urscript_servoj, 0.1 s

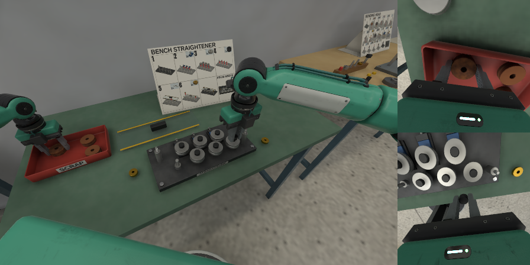R joints 92 24 -85 107 93 -95 46, 511 -31 132, 0 1 -100, 60 -80 -1, 20. L joints 93 96 -102 100 88 -81 42, 415 642 18, 0 0 -100, 60 -80 0, 53. Torso joints 585. Camera 133 17 526, 68 13 -72, 19 -98 0
servoj([1.6041, 0.4260, -1.4839, 1.8692, 1.6292, -1.6512, 0.8049]) # right
rq_move(209) # right
servoj([1.6150, 1.6770, -1.7825, 1.7528, 1.5370, -1.4080, 0.7245]) # left
rq_move(132) # left
set_torso([0.585])

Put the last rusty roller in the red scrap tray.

rq_move(237) # right
servoj([1.6125, 1.6831, -1.7856, 1.7576, 1.5338, -1.3950, 0.7236]) # left
rq_move(99) # left
